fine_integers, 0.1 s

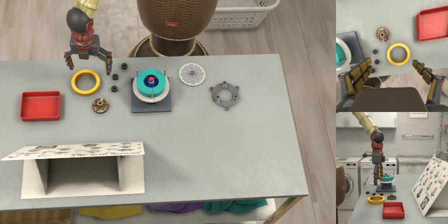R 572 -257 123, 0 1 -100, 9 -100 -1, 121. Base. Camera 1419 79 1522, -46 -2 -89, -14 99 5
57158,-25695,12332,-31245,-1429,45,12116,0,0,0

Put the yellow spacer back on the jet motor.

57164,-28127,8132,-31364,-1436,-14,12113,3,-4,-1
